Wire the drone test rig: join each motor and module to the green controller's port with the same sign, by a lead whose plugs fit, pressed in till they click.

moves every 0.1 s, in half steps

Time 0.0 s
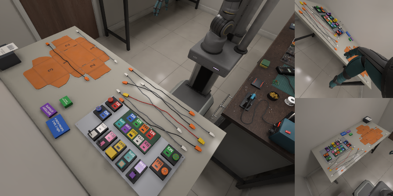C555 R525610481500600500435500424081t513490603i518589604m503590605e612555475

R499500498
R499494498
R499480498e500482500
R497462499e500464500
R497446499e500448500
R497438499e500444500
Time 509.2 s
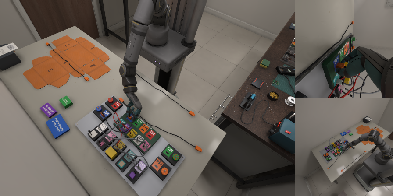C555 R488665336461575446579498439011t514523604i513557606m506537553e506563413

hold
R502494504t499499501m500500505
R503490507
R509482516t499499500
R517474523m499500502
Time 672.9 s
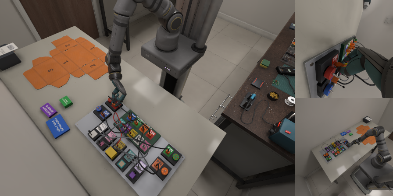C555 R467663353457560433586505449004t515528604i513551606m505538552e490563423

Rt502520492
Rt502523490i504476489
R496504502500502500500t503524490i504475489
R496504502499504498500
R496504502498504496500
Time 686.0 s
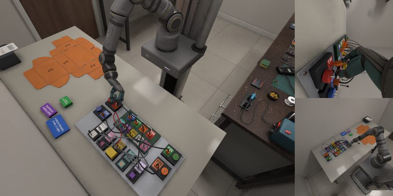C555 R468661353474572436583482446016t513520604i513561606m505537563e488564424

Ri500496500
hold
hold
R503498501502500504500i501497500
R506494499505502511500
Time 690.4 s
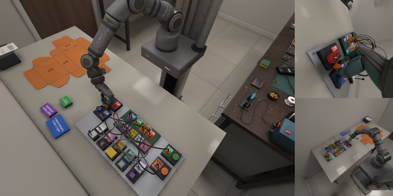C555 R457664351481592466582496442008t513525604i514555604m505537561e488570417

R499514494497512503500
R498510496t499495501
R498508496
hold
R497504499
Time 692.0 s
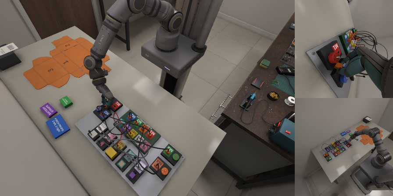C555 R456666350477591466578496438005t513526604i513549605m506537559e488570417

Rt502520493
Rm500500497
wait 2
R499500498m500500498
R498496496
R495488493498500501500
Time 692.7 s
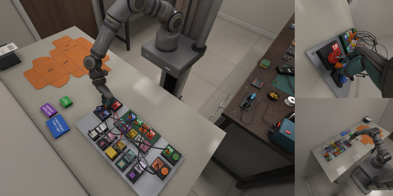C555 R456666350478592466578496438005t513526604i513549605m506537555e488570417

R494478492496500502500t502521492m500501498
R497472493492502506500
R503470497487502510500
R516472502480502515500
R529474507474502520500
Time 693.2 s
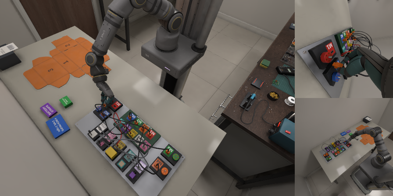C555 R457660349472587459578496437005t513526604i513550605m506538553e490566419

R542482512469504524500
R549490518468504527500e499468557
R546498521472504525500
R539506520475502524500
R529510516480502520500
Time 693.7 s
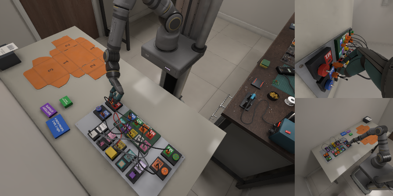C555 R466659352456570444577497436005t513526604i513550605m506538553e490560429

R520512511484502513500
R509510507
R504506505
hold
hold
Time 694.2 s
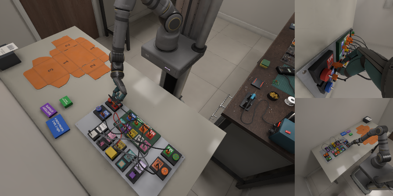C555 R468660353453565440576497436005t513526604i513550605m506538553e488561430

hold
hold
R500508500
R500514500501500502500
R499510498497500503500
R498502496494502507500
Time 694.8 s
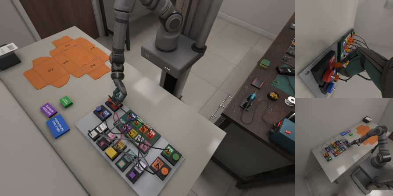C555 R468662353452564440576497436005t513526604i513550605m506538553e487562430

hold
R498498496
R499500498498500501500
R499504498
R500506500
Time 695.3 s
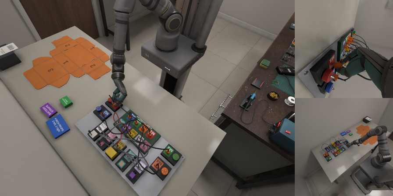C555 R467662352450562439576497435005t513526604i513550605m506538553e487562430

R500506500499500498500
R500508500498502496500
R498508501497504497500
R497508499497504497500
hold
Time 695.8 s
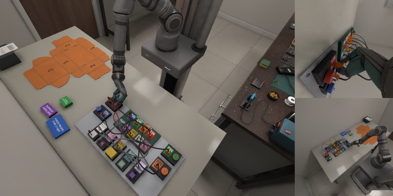C555 R468663352450561439575495434005t511526604i513550605m506538553e486564430

hold
R498504501
Rt505520493
hold
hold
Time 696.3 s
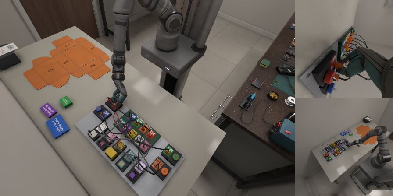C555 R467663352450561439575494434005t511526604i513550605m506538553e486564430

hold
hold
R498502501502500499500
R498500501503500501500
Rt506520493
R496500502503500503500
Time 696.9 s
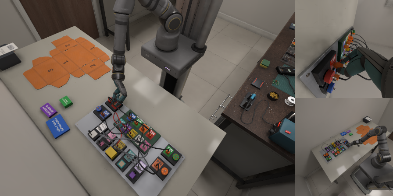C555 R467663352450561439575495434005t513526604i513550605m506538553e486563430

hold
hold
R498506501
hold
hold
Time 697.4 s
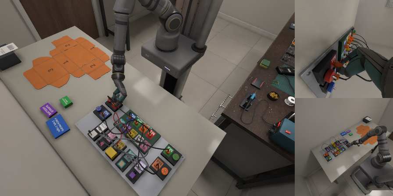C555 R467663353449561439575497434005t514526604i513550605m506538553e486563430

R498506501
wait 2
R498502501
R498500501502498499500
R500498500503496501500
R497496499503496503500
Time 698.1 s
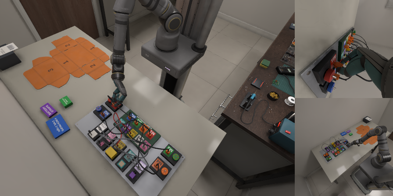C555 R467662353450562439576497435005t515526604i513550605m506538553e487563430

R500498500504496505500
hold
R500502500t501520492i503481492
R499504498501500502500
R497506499
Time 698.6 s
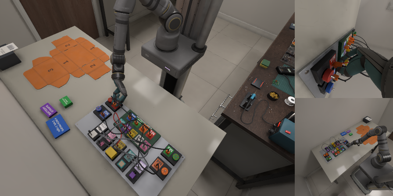C555 R468662352450561439577500436004t514527604i522550606m506538553e487562429

R496508502503500501500t502519493i496479490
R495508504503500501500
Rt507517494
hold
R497502499
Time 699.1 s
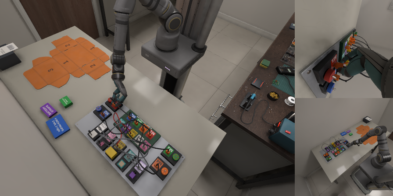C555 R467663353449562440577501436004t511527604i516550606m506538553e487563429

Rt509519493i501480491
hold
hold
Ri503481492
hold
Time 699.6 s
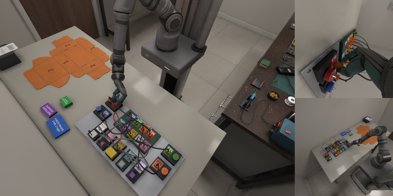C555 R467663352449562440577501436004t513527604i521550606m506538553e487563429

Ri501480491
Rt507519493i493478489
Rt509518493
Rt510519493i500479491
Ri502481492
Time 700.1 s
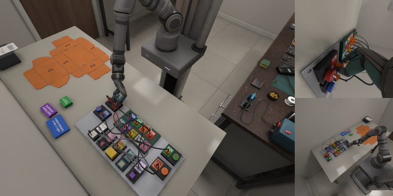C555 R467663353449562440577501436005t517526604i516549606m506538553e487563429

hold
Rt504521492i500480490
Ri496478489
Ri498479489
Rt504521492i503484493
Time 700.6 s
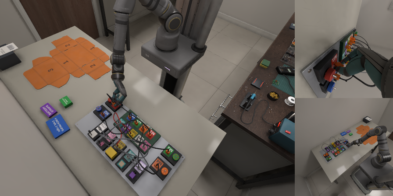C555 R467663353449562440577501436005t518525604i513548605m506538553e487563429

hold
hold
Rt502521492i501482492
hold
Ri498479490
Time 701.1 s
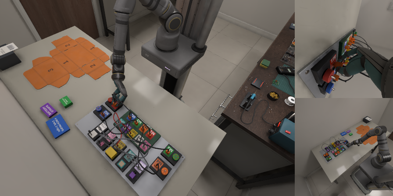C555 R468663352449562440577501436004t516526604i526548605m506538553e487563429

Rt504521492i492478489
hold
Rt507520492i499480491
Ri502482492
hold
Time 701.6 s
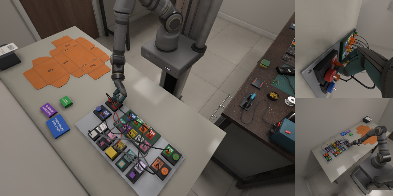C555 R467663353449562440577501436005t521526604i513549605m506538553e487563429

Rt500521492i503483493
hold
Rt497520493i501481492
Ri497477489
hold
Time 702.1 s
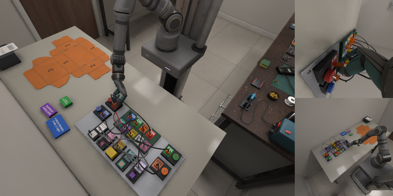C555 R467663353449562440577501436005t516526604i515550606m506538553e487563429

Rt505519493i499478490
Ri503482492
hold
Rt499520493
hold
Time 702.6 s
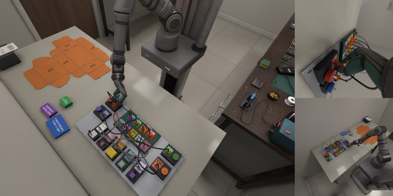C555 R467663353449562440577501436004t521527604i513550605m506538553e487563429

hold
Rt496519493
hold
hold
hold
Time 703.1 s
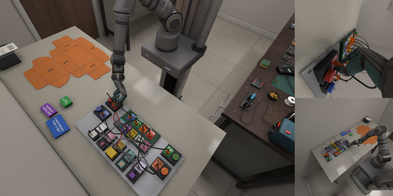C555 R467663352449562440577501436004t519527604i513550605m506538553e487563429

Rt497518493i504480491
hold
R500496500
R500494500501500502500
R500492500502498504500
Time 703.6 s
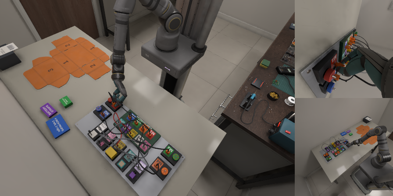C555 R467663352449562440577501436005t517527604i513550605m506538553e487563429

R500490500507492510500
R501490502512486517500t498519493
R499492503516480521500
R499496503519478524500
R499498503518480523500
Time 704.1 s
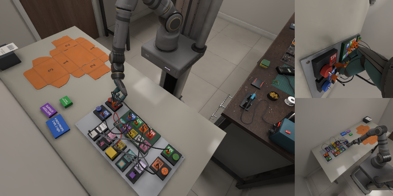C555 R467661353448561440582517446005t514526604i513550605m506538553e490560428

R498500501515484520500
R500500500511488515500
hold
hold
hold
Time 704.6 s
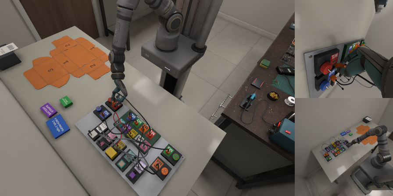C555 R467661353447560440584527453005t513526604i513550605m506538553e493558427

R495496498504500494500
R487494495509504485500
R472490490517508473500
R459490485524512464500
R452494484528514455500
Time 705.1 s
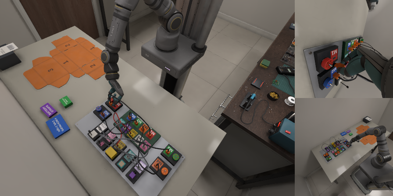C555 R463660351455573448586519452005t513526604i513550605m506538553e493559425

R450502485531516452500
R458510490531516456500
R469516494527514462500
R485520500519510474500
R495522504511506484500
